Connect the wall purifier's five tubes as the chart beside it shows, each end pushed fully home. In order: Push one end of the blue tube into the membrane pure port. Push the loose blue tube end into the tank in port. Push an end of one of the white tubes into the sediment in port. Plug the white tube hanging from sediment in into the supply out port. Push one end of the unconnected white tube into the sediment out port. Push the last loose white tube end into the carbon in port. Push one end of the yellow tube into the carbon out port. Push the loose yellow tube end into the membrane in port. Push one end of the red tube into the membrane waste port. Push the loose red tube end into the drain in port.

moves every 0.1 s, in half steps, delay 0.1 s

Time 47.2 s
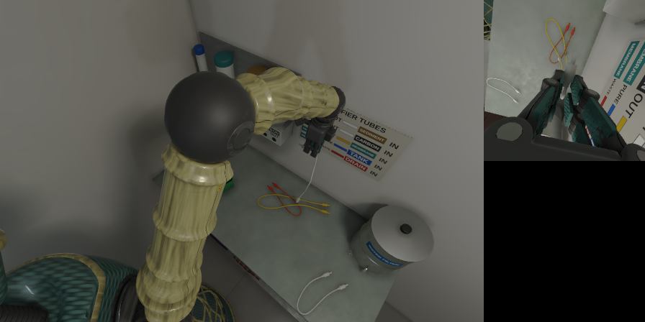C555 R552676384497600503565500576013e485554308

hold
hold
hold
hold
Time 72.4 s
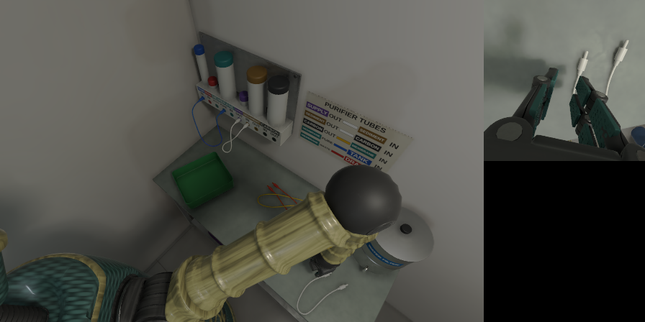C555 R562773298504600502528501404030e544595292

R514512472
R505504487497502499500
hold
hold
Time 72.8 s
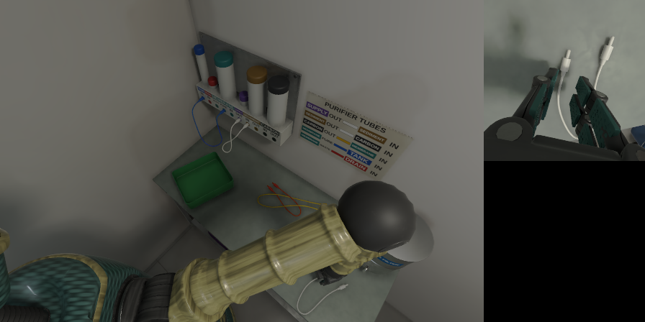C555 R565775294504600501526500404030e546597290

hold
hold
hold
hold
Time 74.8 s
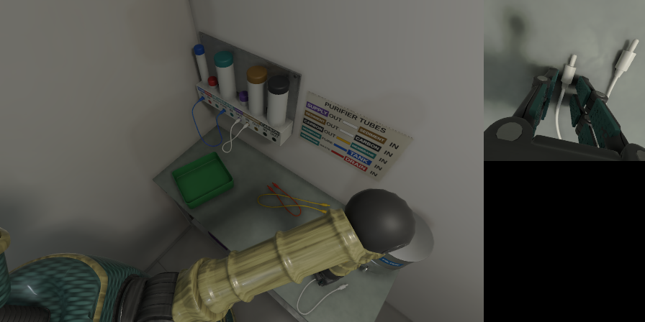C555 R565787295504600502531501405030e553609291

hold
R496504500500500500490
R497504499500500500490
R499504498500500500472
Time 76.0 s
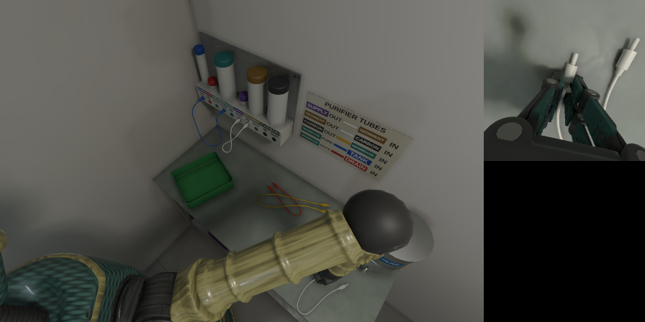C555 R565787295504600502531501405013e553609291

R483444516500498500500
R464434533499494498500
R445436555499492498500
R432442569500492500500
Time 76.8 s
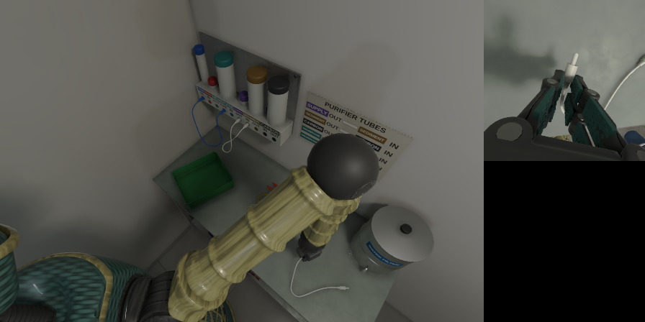C555 R544763318505600502540500408013e528585311

R438452573500492500500
R441452574501492502500
R445452574503492501500
R451452572503494501500
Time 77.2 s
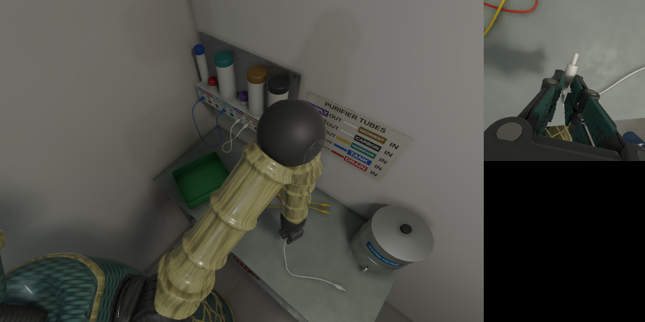C555 R529752333506600503546500411013e511576321

R450452570501496502500
R439448570501496502500
R433444571
R435442570502498499500
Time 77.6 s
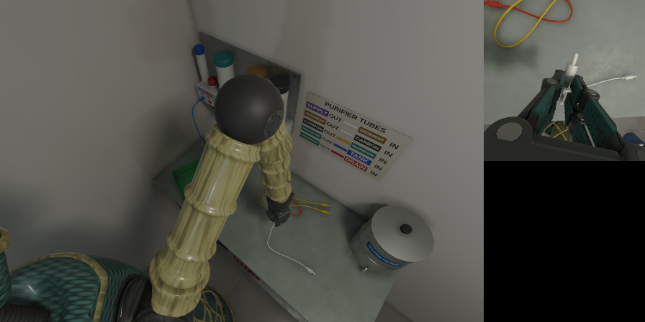C555 R518741348505600503548500412013e491567327

R437442571
R445446573
R450448575
R451446578502496499500
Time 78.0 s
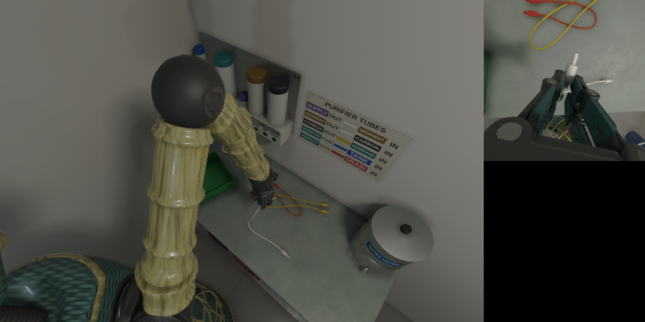C555 R505729364506600504549500413013e469560330

R450444581502494499500
R455446586502492499500
R463450589501490502500
R470454592501488502500
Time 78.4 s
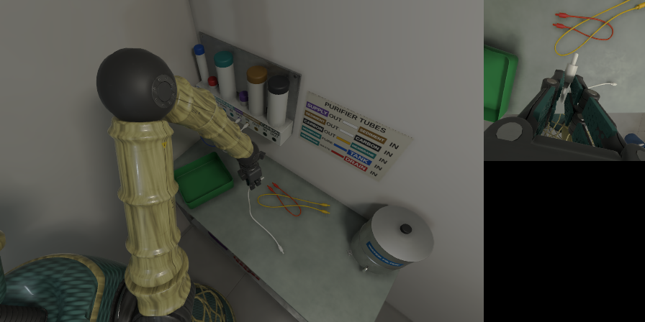C555 R495717382507600504554500416013e452557331

R476456594502486499500
R478458595502484499500
R480458598502482499500
R485460600502482499500
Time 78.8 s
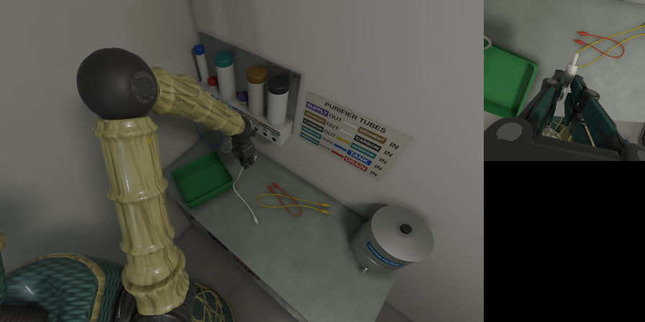C555 R490708402506600505563500423013e445559334

R490464601502480499500
R499478592502480499500
R509500579502486499500
R514516557503492501500
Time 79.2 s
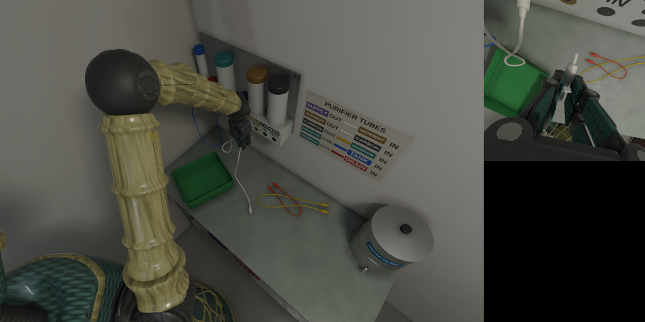C555 R489703422506600506573500432013e446563341

R516524532
R512518512e505514517
Re495506509
hold
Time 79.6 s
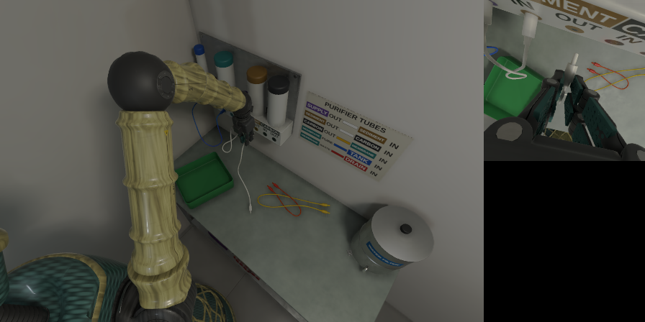C555 R492707427505600507574501433013e448567345

hold
hold
hold
hold
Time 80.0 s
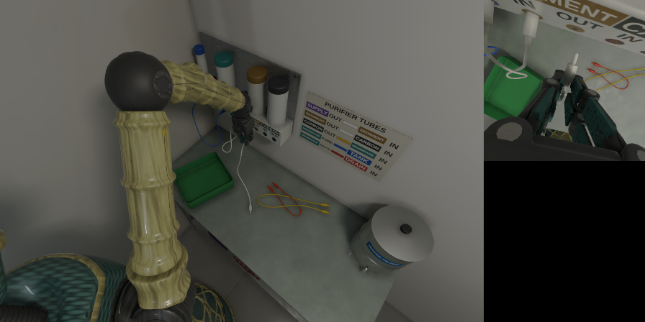C555 R491707427506600507574501433013e448567345

R500500500
hold
hold
R504502509499498498500
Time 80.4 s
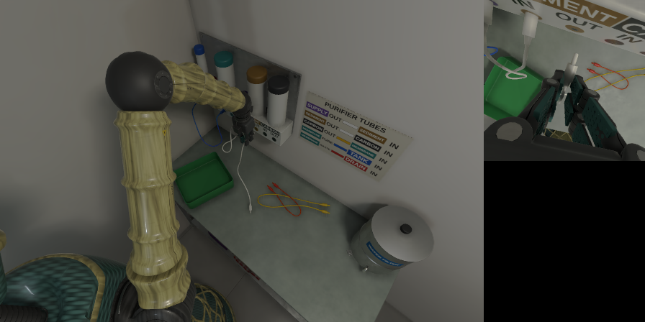C555 R492707427506600507574501433013e448567345

R506502519
R508502529
R513502534
R517502529
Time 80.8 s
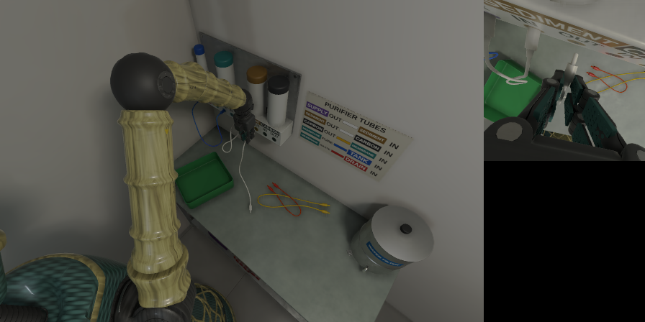C555 R494708433506600507574500433013e449570349

R518500521
R517498519
R521498523
R522500525
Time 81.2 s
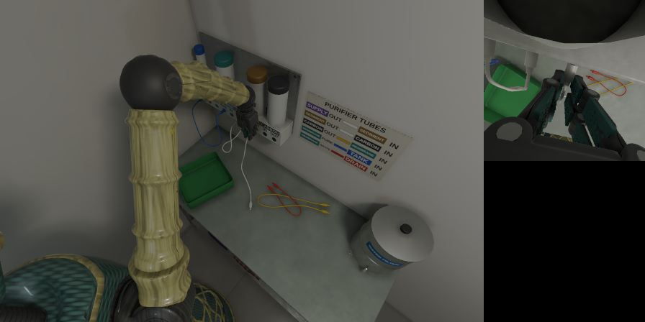C555 R496708435505600505574500433013e451573352

R526500528
R526502528
hold
hold
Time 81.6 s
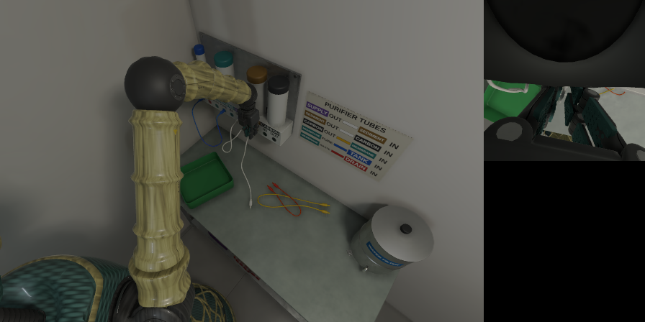C555 R497707436504600504574500433013e453574353

R525502526
R528502529
R529504531
hold
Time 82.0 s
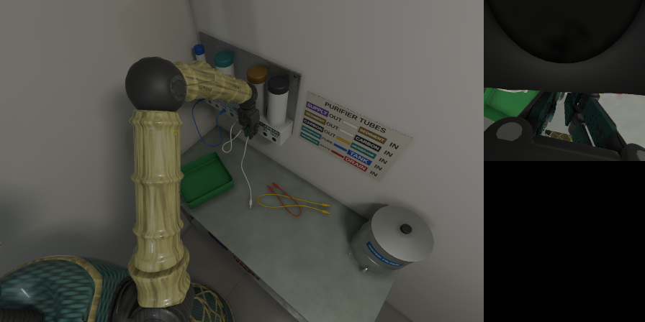C555 R497707436503600503574500433013e453575353

hold
R530504533
R532504534
hold
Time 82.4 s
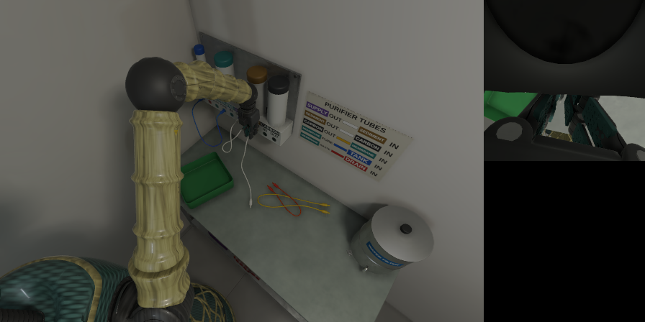C555 R497707436503600503574500433013e454575353

hold
R517504519
R504504505
R503504501
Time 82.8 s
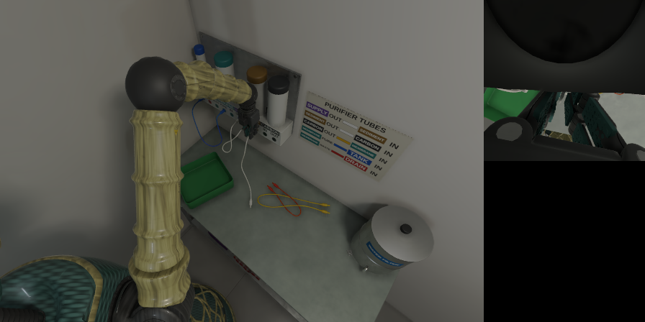C555 R497707436505600505574500433013e452573352

R503502501
R501502502
hold
R501502502501500497510
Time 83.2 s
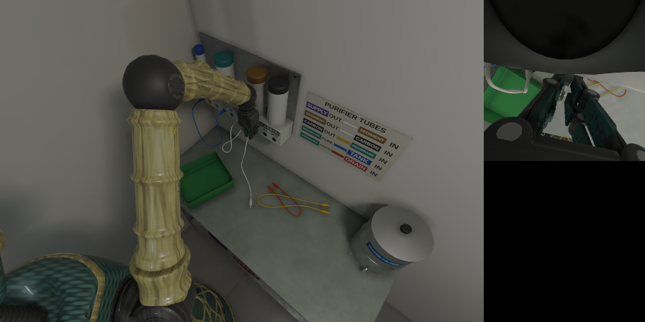C555 R497708436505600506574500433013e451573351

R501502502501500497509
hold
hold
R497498497
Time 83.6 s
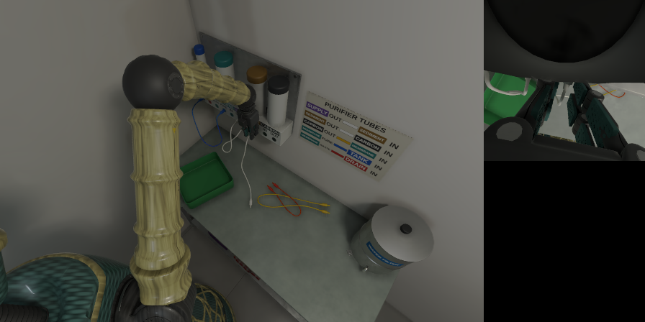C555 R497708437506600506574499433022e451573352

R488502488
R480504480
R486502484
hold
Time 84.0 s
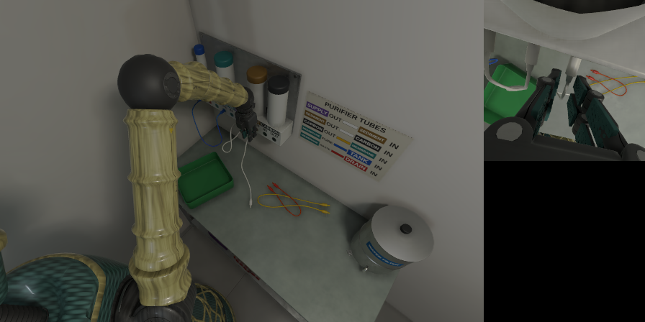C555 R494709434507600507574500433022e449571350

hold
hold
R500500500500500500478
hold
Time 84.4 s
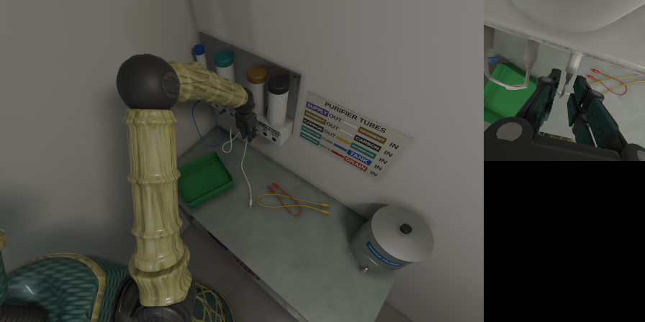C555 R494709434507600507574500433016e449571350

hold
hold
hold
R502498504
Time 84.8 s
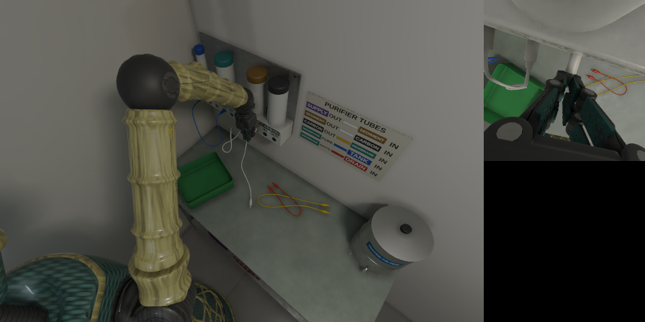C555 R494709434507600507574500433007e449571350

R505498507
R512498512
R516500517
R520500522
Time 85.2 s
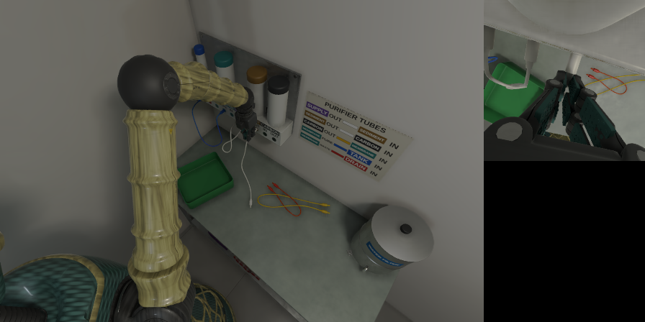C555 R494708434506600505574499433007e450572351

R522500525
R523502527
hold
hold
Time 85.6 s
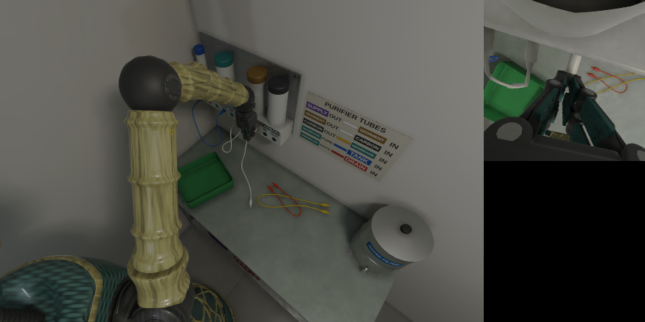C555 R494708434505600504574499433007e451573352

R512502512
R503502501
R499502498
hold
